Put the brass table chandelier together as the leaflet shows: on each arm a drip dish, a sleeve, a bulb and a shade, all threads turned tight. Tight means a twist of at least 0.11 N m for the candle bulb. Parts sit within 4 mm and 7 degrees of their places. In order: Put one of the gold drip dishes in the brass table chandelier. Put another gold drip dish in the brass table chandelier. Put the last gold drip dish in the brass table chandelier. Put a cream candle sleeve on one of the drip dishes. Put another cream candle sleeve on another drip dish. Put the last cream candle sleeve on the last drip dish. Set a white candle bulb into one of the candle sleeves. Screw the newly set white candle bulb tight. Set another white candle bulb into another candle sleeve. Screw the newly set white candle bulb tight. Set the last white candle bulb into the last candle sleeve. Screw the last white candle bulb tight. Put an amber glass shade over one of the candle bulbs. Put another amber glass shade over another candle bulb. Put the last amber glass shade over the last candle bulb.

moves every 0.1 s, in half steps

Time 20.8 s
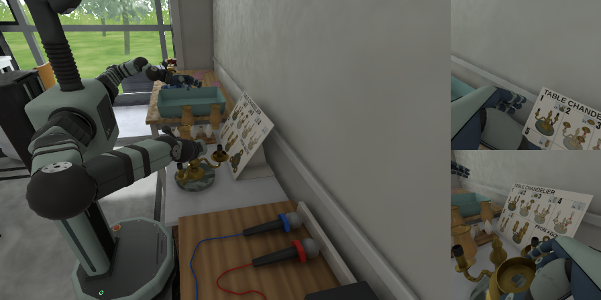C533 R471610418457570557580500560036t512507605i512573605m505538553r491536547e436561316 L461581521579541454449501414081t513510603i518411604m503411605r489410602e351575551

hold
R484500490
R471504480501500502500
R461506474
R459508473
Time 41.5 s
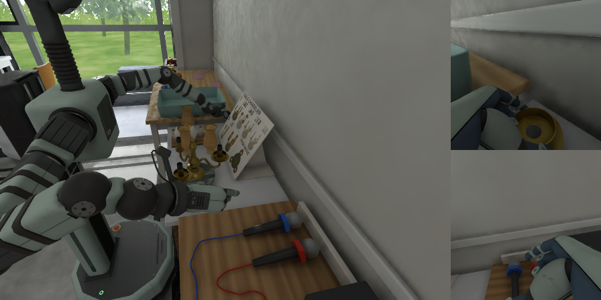C533 R499589346524557579596500471047t512499604i512579605m505537562r491534555e401585302 L512647566571570487481500402036t513494605i512429606m505463556r492466550e422571531

L498408501m500500498
L498394501
L497388499m500500498r500499498
L497388499
L498394501
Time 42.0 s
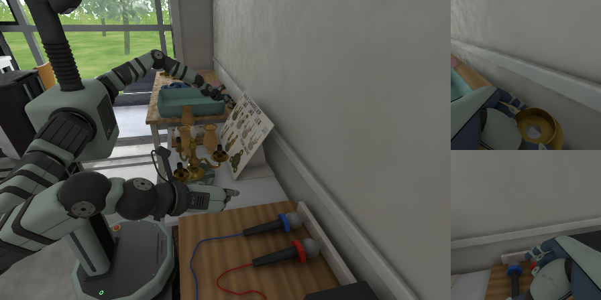C533 R499589346524557579596500471047t512499604i512579605m505537562r491534555e401585302 L512620565571569487481500402036t513494605i512429606m505463553r492465547e415553533

L498406501
L497428499
L498448501
L498474501
L498490501
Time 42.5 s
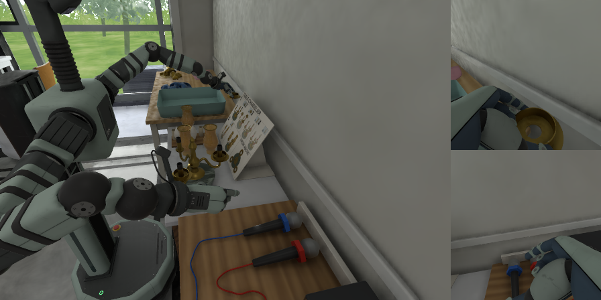C533 R499589346524557579596500471047t512499604i512579605m505537562r491534555e401585302 L512606565570570487481500402036t513494605i512429606m505463553r492465547e411544532

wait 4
L497498499
hold
hold
hold
B498497504
B492489517
